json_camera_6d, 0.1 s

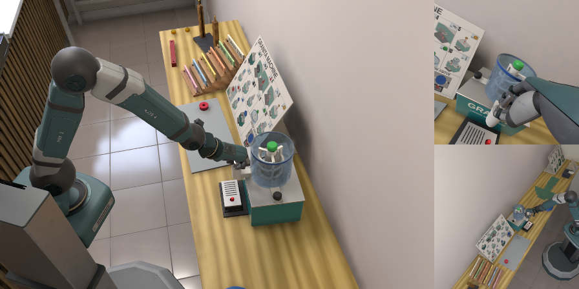R 60 64 1227, 8 48 87, 100 -1 -8, 9, tips 24 36 124, 27 64 126, 5 55 124. Base. Camera 1954, -6 -67 -74
{"arm": {"position": [0.060, 0.064, 1.227], "rotation": [0.025, -0.876, 0.482, 0.997, -0.015, -0.079], "gripper": 0.009, "thumb": [0.024, 0.036, 0.124], "index": [0.027, 0.064, 0.126], "middle": [0.005, 0.055, 0.124]}, "base": [0.000, 0.000, 0.000]}

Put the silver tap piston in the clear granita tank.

{"arm": {"position": [0.059, 0.061, 1.229], "rotation": [0.027, -0.878, 0.478, 0.997, -0.013, -0.081], "gripper": 0.020, "thumb": [0.021, 0.028, 0.124], "index": [0.026, 0.070, 0.126], "middle": [0.006, 0.066, 0.125]}, "base": [0.000, 0.000, 0.000]}
